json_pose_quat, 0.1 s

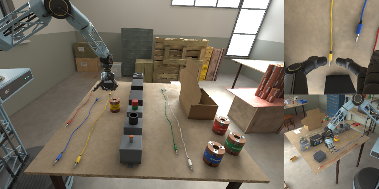R 691 270 831, 0 0 -100, -97 22 0, 23, tips 0 -25 158, 30 123 159, 0 22 160, -30 123 159. Base. Camera 697 -836 1360, 23 86 -46, 97 -24 4
{"arm": {"position": [0.691, 0.270, 0.831], "rotation": [0.001, 0.623, -0.783, 0.001], "gripper": 0.023, "thumb": [0.000, -0.025, 0.158], "index": [0.030, 0.123, 0.159], "middle": [0.000, 0.022, 0.160], "ring": [-0.030, 0.123, 0.159]}, "base": [0.000, 0.000, 0.000]}

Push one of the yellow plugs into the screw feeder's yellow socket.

{"arm": {"position": [0.692, 0.272, 0.821], "rotation": [0.001, 0.619, -0.785, 0.001], "thumb": [0.000, -0.024, 0.157], "index": [0.030, 0.126, 0.156], "ring": [-0.030, 0.126, 0.156]}}
